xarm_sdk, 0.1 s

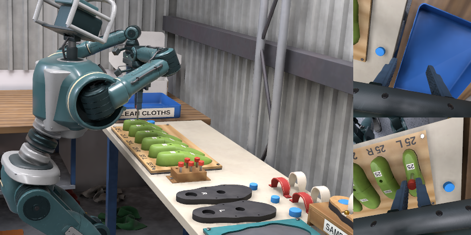R 348 176 112, 0 -1 -100, 9 100 -1, 17. L 400 390 170, 1 0 -100, 0 100 0, 60. Base. Camera -489 -1890 633, 43 87 -24, 90 -43 5
right.set_servo_cartesian([347.6, 176.1, 112.2, -179.7, 0.0, 174.6])
right.set_gripper_position(128)
left.set_servo_cartesian([400.2, 389.9, 170.0, 180.0, 0.5, -179.8])
left.set_gripper_position(465)
base.move(0.0, 0.0, 0.0)

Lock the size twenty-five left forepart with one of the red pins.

right.set_servo_cartesian([347.6, 176.1, 95.2, -179.7, 0.1, 174.7])
right.set_gripper_position(2)
left.set_servo_cartesian([400.0, 389.7, 170.2, 180.0, 0.5, -179.8])
base.move(0.0, -0.1, 0.0)
